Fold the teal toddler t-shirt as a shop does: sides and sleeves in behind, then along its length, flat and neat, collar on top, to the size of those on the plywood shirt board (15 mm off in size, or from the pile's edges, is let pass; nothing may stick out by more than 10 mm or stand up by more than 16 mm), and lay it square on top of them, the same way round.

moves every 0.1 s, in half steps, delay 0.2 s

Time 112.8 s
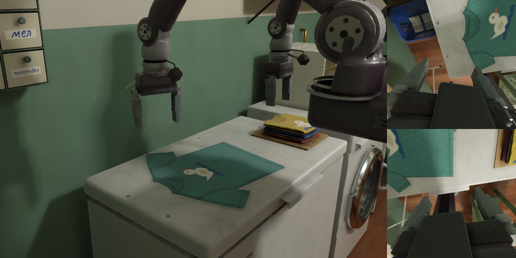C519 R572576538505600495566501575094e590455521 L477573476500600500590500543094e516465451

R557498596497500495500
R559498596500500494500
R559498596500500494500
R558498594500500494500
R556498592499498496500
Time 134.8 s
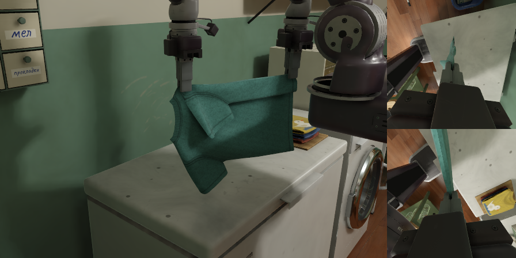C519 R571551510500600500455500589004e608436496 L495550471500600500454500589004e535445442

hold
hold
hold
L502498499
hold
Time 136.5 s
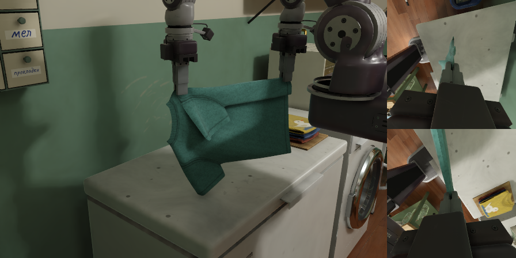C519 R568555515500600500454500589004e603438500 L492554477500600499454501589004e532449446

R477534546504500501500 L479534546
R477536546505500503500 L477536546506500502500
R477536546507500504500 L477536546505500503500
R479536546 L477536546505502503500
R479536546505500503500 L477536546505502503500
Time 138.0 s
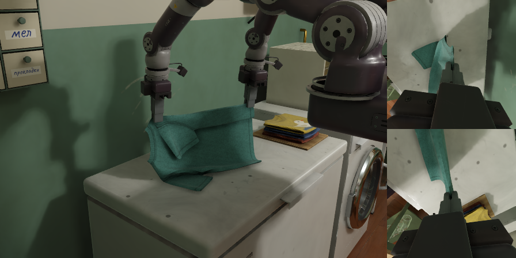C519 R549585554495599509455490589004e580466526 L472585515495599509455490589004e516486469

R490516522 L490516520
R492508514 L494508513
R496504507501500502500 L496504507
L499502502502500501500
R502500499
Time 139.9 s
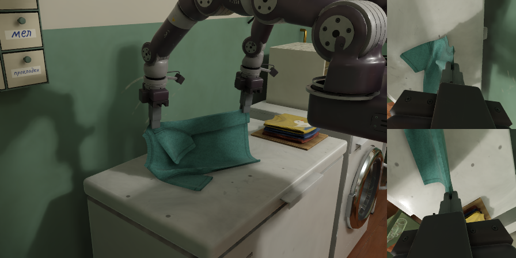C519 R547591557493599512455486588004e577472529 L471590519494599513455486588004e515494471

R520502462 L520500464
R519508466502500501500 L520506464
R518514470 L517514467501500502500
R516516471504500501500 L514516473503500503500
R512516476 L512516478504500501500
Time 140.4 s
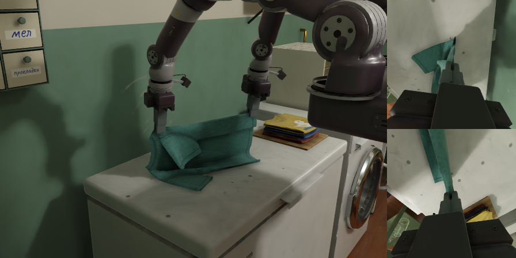C519 R551592548493599513455485588004e578470525 L476591509494599513455486588004e516486467

R510512484501500502500 L510512484
R507508489501500502500 L507506489
hold
hold
hold
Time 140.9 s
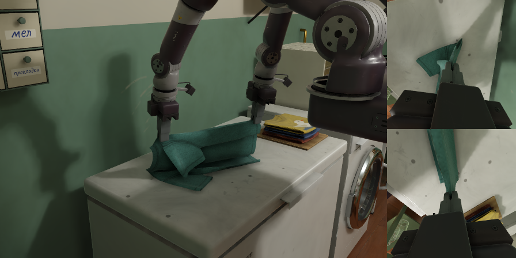C519 R554596543492598515455483588004e580474520 L478595504493599515455483588004e515485465

L502498499501500502500
hold
L502498499500500500500
hold
hold
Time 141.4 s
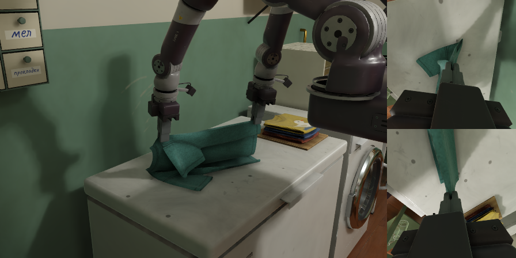C519 R554596543492598515455483588004e580474520 L478595504492598516456482588004e516485465

hold
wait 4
R501496502 L499496502
R499494504 L498494506
R497492510 L497490510
R494488515 L494486515
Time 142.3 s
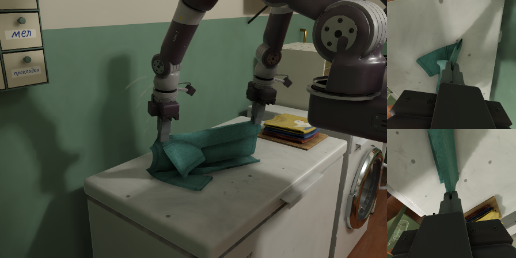C519 R554596543492598515455483588004e580474520 L478595504492598515455483588004e515485465

R490484520 L490484520
R489484524 L489482524
R489488526 L486486527
R486494527 L486494529
R486496529 L486496529
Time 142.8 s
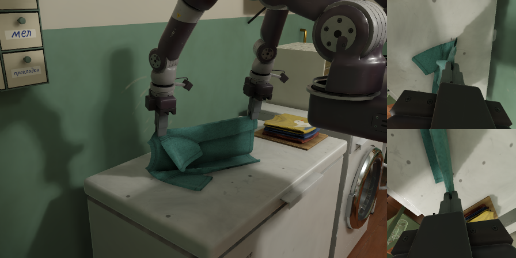C519 R551593548492599515455483588004e578471524 L476592509492599515455483588004e516486467

R486496527 L486496527
R490502522 L490502520
R494510513 L494510513
R498510506 L498510508
R499506502 L499506502
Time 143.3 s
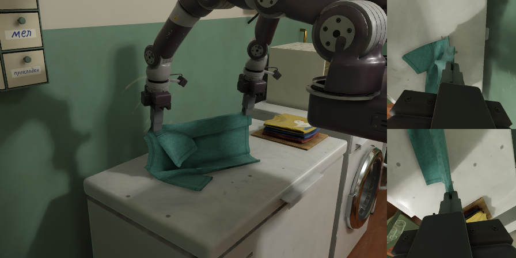C519 R548592555492599515455483588004e577473528 L472592517492599515455483588004e515492470

L500502500
hold
L502498499
hold
hold
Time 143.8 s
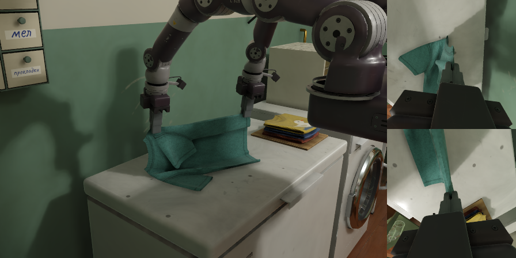C519 R547594556492599515455483588004e576475529 L471594518492599515455483588004e515495470

hold
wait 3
R503500497 L503498495
R506502493 L506500491
R508504486 L508504486
R512506478 L512506478
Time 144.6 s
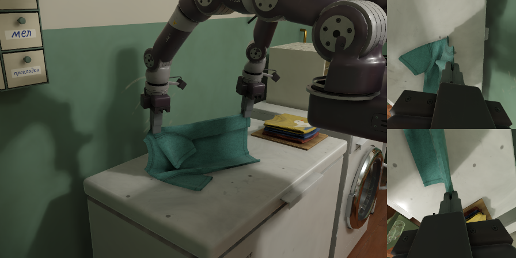C519 R547594556492599515455483588004e576475529 L471594518492598515455483588004e515494470

R514506473 L515506473
R516506469 L516506469
R519506468 L517504467
R519506468 L517504467
R516508469502500501500 L516506469502500501500
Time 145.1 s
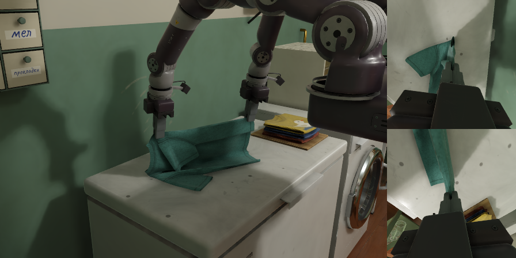C519 R550596550492598515455483588004e576475526 L474596512492598515456483588004e515491469

R518510470504500501500 L516510471504500501500
R515510473505500503500 L515510475505500503500
R514510477505500503500 L512510476505500503500
R513508483 L508506484
R509506490502500501500 L507502489502500501500
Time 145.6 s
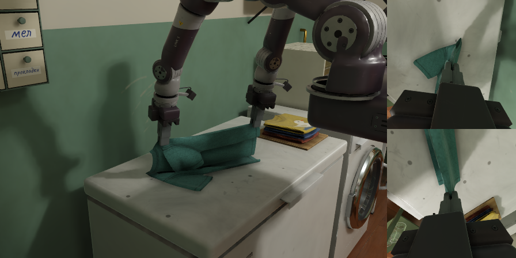C519 R554599543490598519456479587004e581478519 L478599504490598519456479587004e515487466

L503500495
hold
R502498499
hold
hold
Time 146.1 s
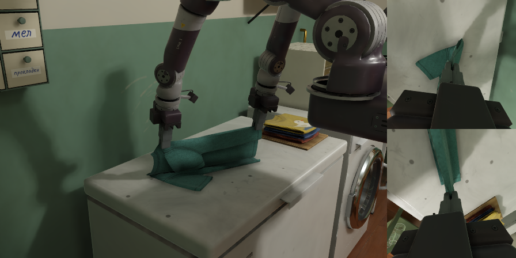C519 R555600541490597520456478587004e584480515 L479600502490597520456478587004e515487464

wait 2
R503500497502500501500 L502502499501500502500
R503504495503500503500 L503504497503500503500
R504510493505500503500 L506508493506500502500
R506514491509500505500 L507514489509500505500
R507522487511500505500 L507522487511500507500
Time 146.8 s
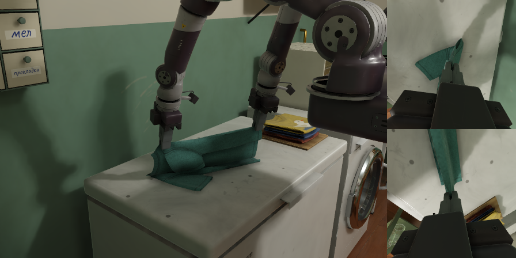C519 R555601541489597521456476587004e585481514 L479600502489597521456476587004e515487464

R510526484513500507500e534544466 L508526484513500507500e505516491
R513530483516500508500 L509530482514500508500
R511532482516500508500 L510532478516500508500
R511530480516500508500 L514530479516500508500
R512530478516500508500 L517532476516500508500
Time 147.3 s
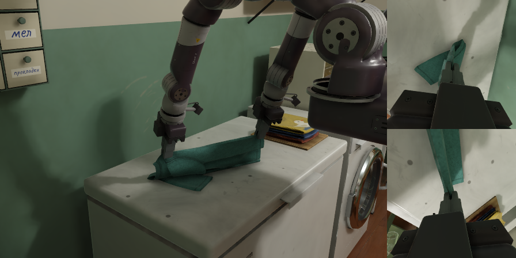C519 R557608538484594531458465583004e593491506 L480607499484594531458465584004e516492460

R511528476516500510500 L517530476516500508500
R513526474514500510500 L517528474516500508500
R514526477513500507500e477530479 L517528474513500506500e526534472
R514528477509500506500 L515528475509500505500
R512528476507500504500e480530480 L512528476507500504500e505518489
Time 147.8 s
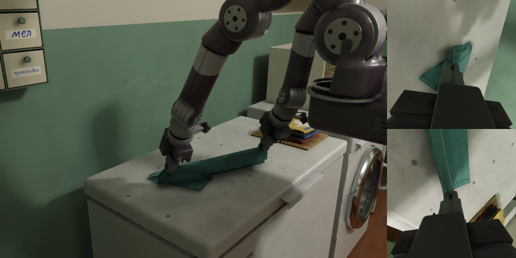C519 R560616532477587545461450577004e589498500 L483615493477586545461450577004e529508445

R512526476505500503500 L514528477505500503500
R514526479503500503500e476528481 L514526477503500503500
R513524481503500503500 L516524477503500503500
R511520482503500503500 L511520482503500503500
R510514486504500501500e486520484 L508516486504500501500
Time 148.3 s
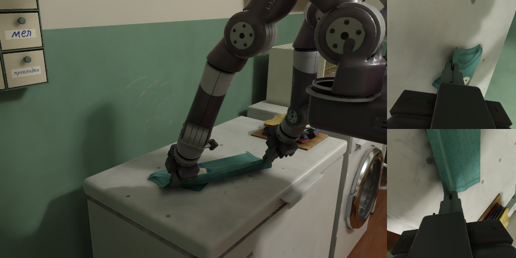C519 R563623526474582550463443574004e583507495 L487623487475583550463444574004e530514440

R507510489502500501500e482514489 L506508491
R504506493e489508495 L506504493
L503500497499500502500
hold
L504498501
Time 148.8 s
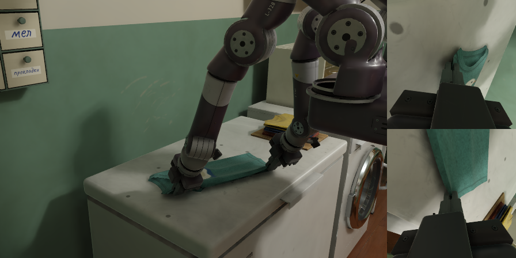C519 R564628522474581553463441572004e580512491 L488627484474581552463441572004e530517439

hold
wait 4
R502500501
hold
hold
R502498501
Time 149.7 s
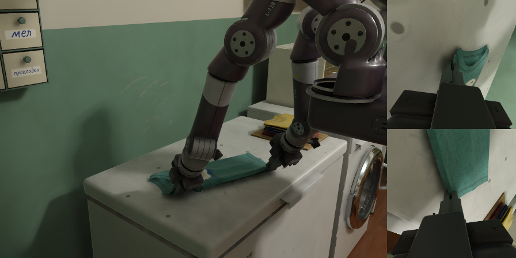C519 R564628522474581552463441572004e580512491 L488627484473581552464441572004e530517439

hold
R501498502500500500510 L500496500500500500510
R501496504 L499494504e493494504
R500492506500500500518 L498494506500500500508e490492508
R498492506 L498494506
R499494502 L501494502
R502496499 L504494499
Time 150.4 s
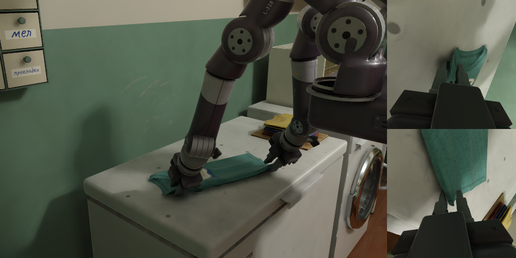C519 R564627523474581552463441572022e580511492 L488626485473581552463441572022e528516440

R506496491 L506494491
R511496482 L510494484
R515494475500500500504 L515494475500500500504
R518490470 L518492470
R519484468498500499508 L518484470498500499510
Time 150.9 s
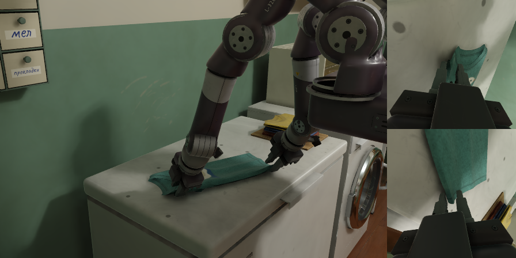C519 R565626521474581552463441572025e580510491 L489625482473581552463441572022e529515439

R518476470492500498500 L516474469493500496500
R515466475487500494508 L515466475487500493508
R511458482482500491500 L513458481482500491500
R509454490478500488506 L509454488478500488506
R505454495476500488500 L505452495476500488500
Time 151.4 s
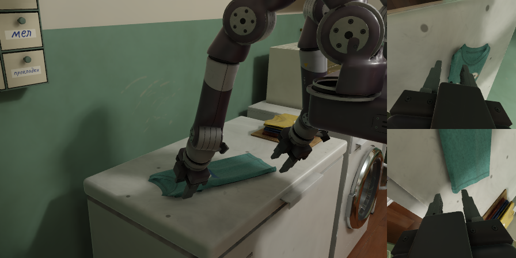C519 R569619513476585547462447576042e582503485 L493619474476585547461447576042e528507436

R501458502478500488500 L501456502476500488500
R500464506480500489500 L498464506480500490500
R498474508486500492500 L497476505485500494500
L499488504
hold
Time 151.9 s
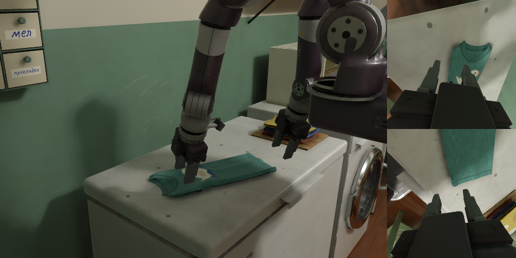C519 R569609513485595529457467584048e585486494 L493608474484594529457467584048e524490443

hold
hold
hold
Le503504497
hold
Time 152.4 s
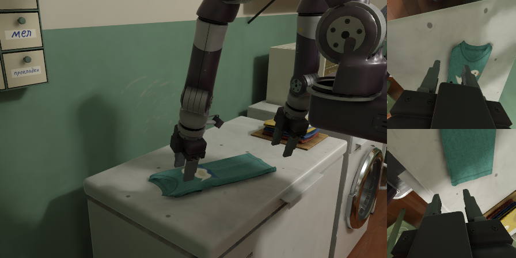C519 R569608513486595528457469585048e585484495 L493607474485595528457468585048e522488445

hold
hold
hold
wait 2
R501498502500500500504 L504498501500502500504
R499498504500498500500 L503498503498504499500
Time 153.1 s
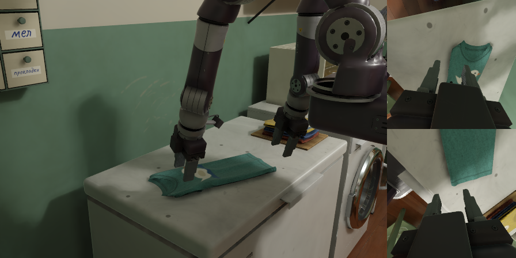C519 R569608513486595528457469585048e585484495 L493608474485595528457468585048e523488445

R495498509501496498500 L505498505498506501500
R492498514501492498500 L508498508498510501500
R489498520501490498500 L511498511496512501500
R484498523503488497500 L513498512495516503500
R480498528503484495500 L515500514493520504500
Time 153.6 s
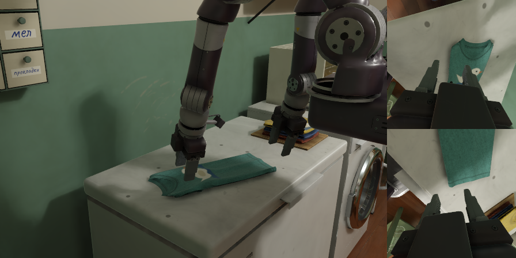C519 R567608516486595527453470583052e584484497 L494608476487595527462470588052e523488446

R475496531502482494500 L516500519493522504500
R470496534502480494500 L517500521493524502500
R468496533502476494500 L519500522491528502500
R467496532502474492500 L522500520491530504500e510500525
R465498532502474492500 L523502521491530504500e518506517
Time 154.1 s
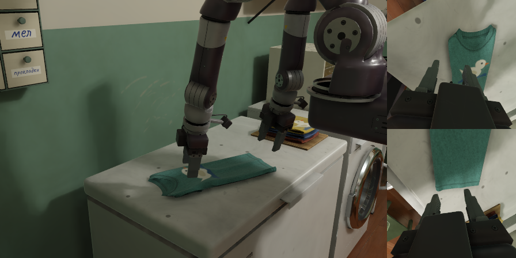C519 R560608524487596526438471573052e580484504 L498608481489597523482475595052e524487452

R464498528502474492500 L523502521491530504500e521510514
R465498524502474492500 L523502521491530502500e530514506
R465498522502472492500e484502512 L522502520493530502500e517508515
R466498518502472492500e500504506 L523502516491530502500e503500528
R465496514500472494500e503506503 L524502519491530502500e500498533
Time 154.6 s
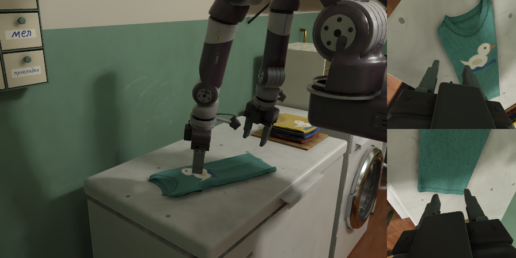C519 R551608532488596524420477555052e572484511 L504609487491598517510484598052e529489456

R468498512500470492500e501508502 L524504519493530502500e502500532
R466498510500470492500e498508501 L524504517494530500500e503502528
R465500507498470491500e496508501 L523504516494530500500e506504524
R466502503498470491500e495510503 L523504516494530500500e509506521
R470506502498470491500 L523506514494528500500
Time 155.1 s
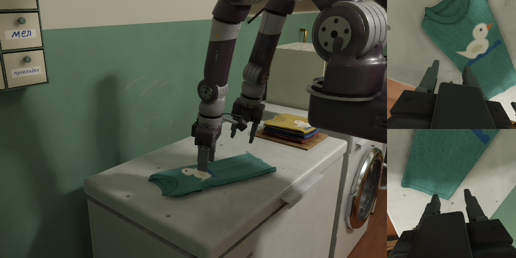C519 R541608536490597521407483532052e571487513 L510610492494599512538491592052e530489464

R467508501498470491500 L523506514494528500500
R463512500496470491500 L521508516494528500500
R459514497494468492500 L523510514494528498500
R458514495494466492500 L524510517494530498500
R457516491494466492500 L527510515494530498500
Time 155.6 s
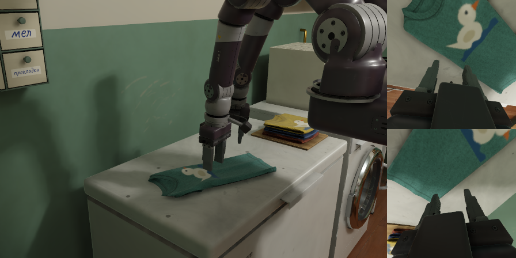C519 R531610537493599515400492505052e565491515 L515613496496600507561497579052e533491470

R457518489491466494500 L525510515496530499500
R458518487491466494500 L524512512496528499500
R460516487493468494500 L522510512496526499500
R466514487493472496500 L520508510496522499500
R473512486492476498500 L519508507497518497500
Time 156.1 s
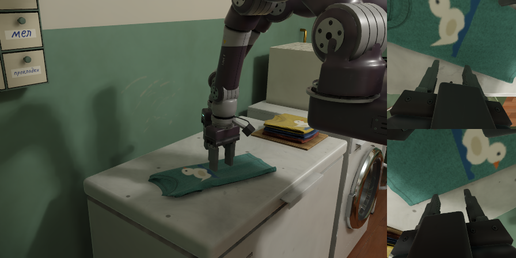C519 R519615534497600506403499474052e560501515 L522616500498600503580500560052e536494474

R478510490494482498500e487528501 L515508506499516498500e501510502
R484508492496486499500 L511504505498512499500
R489506493498490499500 L508504502498508499500
R493504496498494499500 L506502502500506500500
R497500497500496500500 L504498501
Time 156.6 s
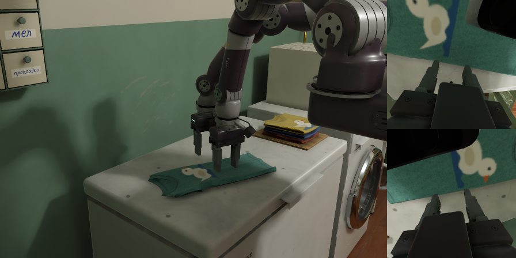C519 R512619532500600501410500457052e557509515 L525618502500600500588500547052e539497477

hold
hold
hold
R502500499 L501500498
R502504499 L500504500
R502510499 L502510501
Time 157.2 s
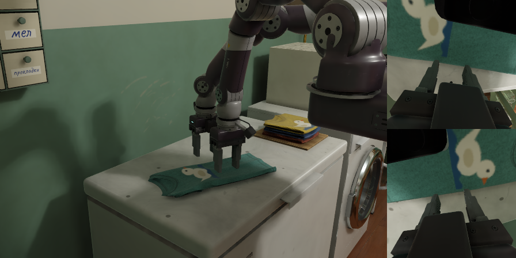C519 R511619532500600500411500455052e557512514 L526619503500600500589500545052e539498477

R502514501 L502514499
R502520501 L502520499
R500524500 L500526500
R502528499 L502528499
R502526499 L502526499
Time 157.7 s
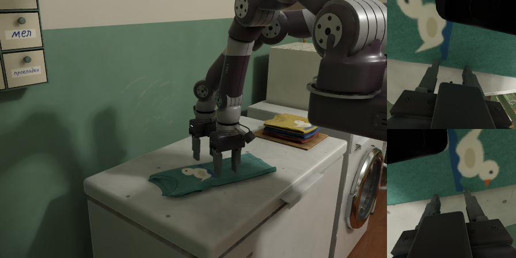C519 R511624532500600500411500455052e557515514 L526623503500600500589500545052e539501478

R500522500 L502522501
R500518500 L500518500
R502510499 L501512498
R502504499 L501506498
R502502499 L502502499
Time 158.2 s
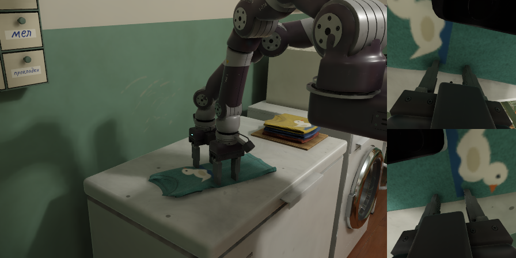C519 R511630532500600500411500455052e558524514 L525630503500600500589500545052e538508478

hold
hold
R502500499500500500493 L501502498500500500494
hold
hold
hold
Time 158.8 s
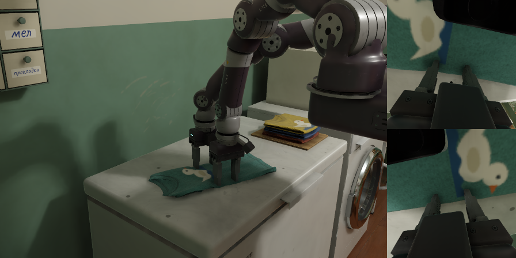C519 R511631532500600500411500455046e558525514 L525630503500600500589500545046e538508478

R502500499500500500495 L502502499500500500495
hold
R502500499500500500495 L502502499500500500495
hold
R502500501500500500495 L502502499500500500494
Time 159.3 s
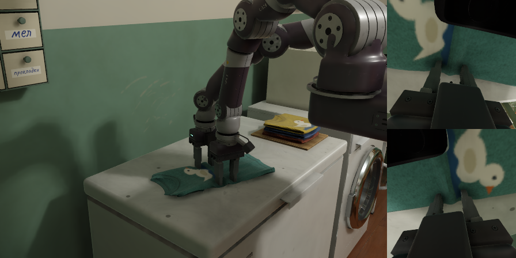C519 R511631532500600500411500455041e558525514 L525630503500600500589500545041e538508478

hold
hold
R502500499500500500495 L501502498500500500495
hold
R502500499500500500495 L502502499500500500495
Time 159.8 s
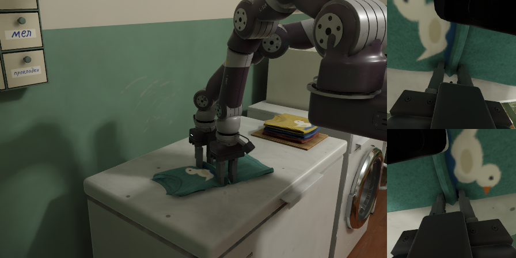C519 R511631532500600500411500454031e558525514 L526630503500600500589500545030e538508479

hold
R501500498500500500494 L503502497500500500494
hold
L501502498
R502500501500500500492 L501502498498500499492
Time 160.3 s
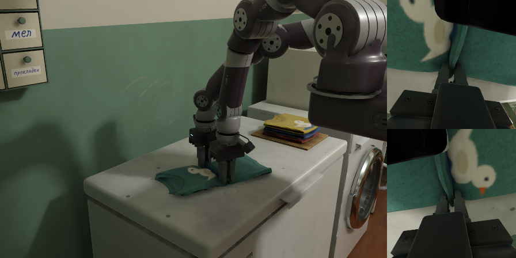C519 R511631532500600500411500454016e558525514 L526630503500600500589500545015e538508478

R502500501500500500492 L502502499498500499492
R502500499 L502502499500500500500
hold
hold
hold
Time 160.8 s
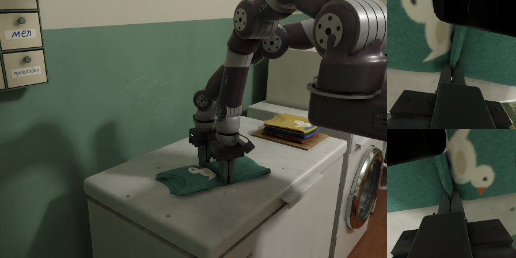C519 R511630532500600500411500454008e558525514 L525630503500600500589500545008e538508479

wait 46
R502498501 L503498497
R504494501 L504496499
R504488501 L504490499
R502482501 L502482499
R502474499 L502476499
R502470499 L502472499
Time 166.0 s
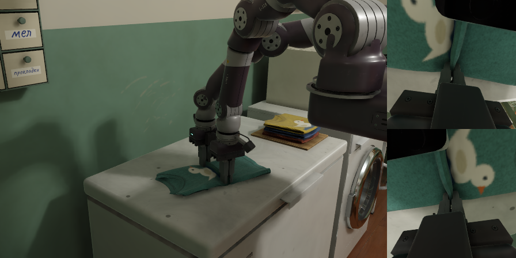C519 R511630532500600500411500454008e558524514 L526629503500600500589500545008e539507479

R502464499 L502466499
R502460499 L502462499
R502456499 L501456498
R502452499 L501452498
R502450499 L502452499
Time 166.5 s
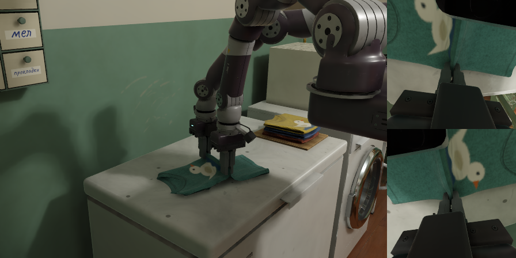C519 R511621532500600500411500454008e557514515 L526621503500600500589500545008e539500478

R502450499 L502452499
R502452499 L502452501
R502452499 L500452500
R502450499 L500452500
R502450499 L502452499
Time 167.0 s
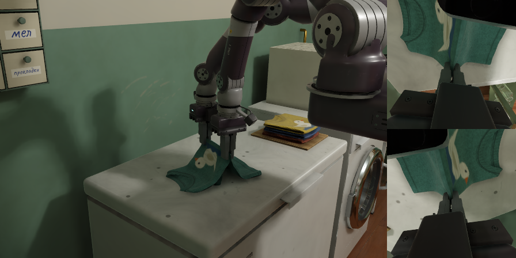C519 R511609532500600500411500454008e557502515 L526608503500600500589500545008e540488475

R502452499 L502452499
R502452499 L502452499
R502452499 L502452499
R502450499 L502452501
R502454499 L502456501
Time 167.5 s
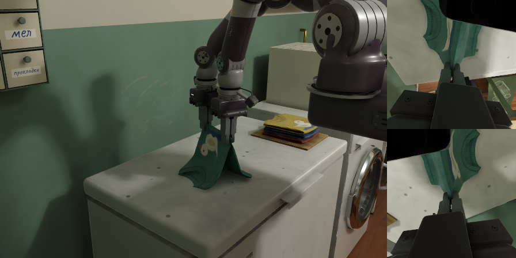C519 R511596532500600500411500454008e559491514 L526595503500600500589500545008e542478471

R501458498 L500458500
R502464499 L501464498
R502468501 L502470499
R502476501 L502476499
R502480499 L502480501
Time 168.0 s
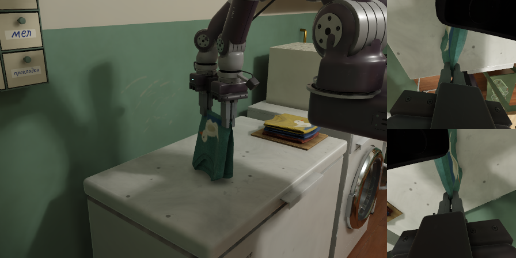C519 R511584532500600500411500454008e561482513 L526584503500600500589500545008e544469467

R502486499 L502486501
R501492498 L502492499
R501496498 L501496498
hold
hold
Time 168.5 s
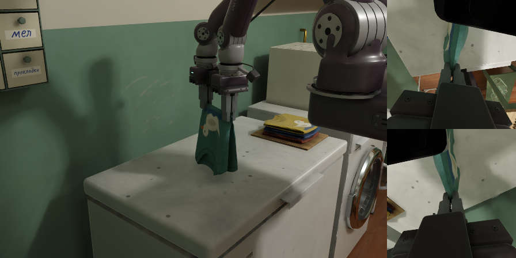C519 R511580532500600500411500454008e562480513 L526579503500600500589500545008e545466466

hold
hold
hold
L502498499
hold
